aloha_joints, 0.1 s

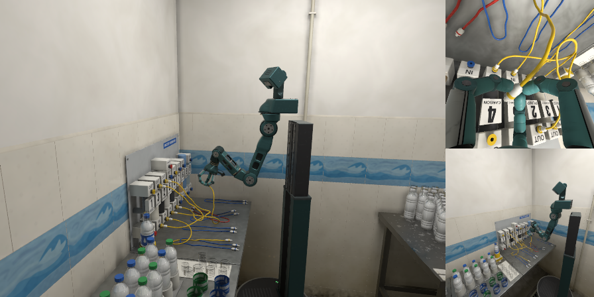R joints 12 11 124 -21 -114 -92, 477 -70 254, 45 26 -85, 16 92 36, 12, tips 0 -19 137, 11 6 135, -10 6 135. Torso joints 827. Base. Camera 465 1672 849, -6 -98 -20, -100 6 1
[0.207, 0.199, 2.169, -0.375, -1.989, -1.612, 0.08, 0.000, -0.019, 0.137, 0.011, 0.006, 0.135, -0.010, 0.006, 0.135, 0.827, 0.000, 0.000, 0.000]

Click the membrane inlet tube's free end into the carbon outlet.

[0.062, 0.418, 1.914, -0.671, -1.981, -1.745, 0.00, 0.000, 0.002, 0.123, -0.008, -0.005, 0.117, 0.008, -0.005, 0.117, 0.827, 0.000, 0.000, 0.000]
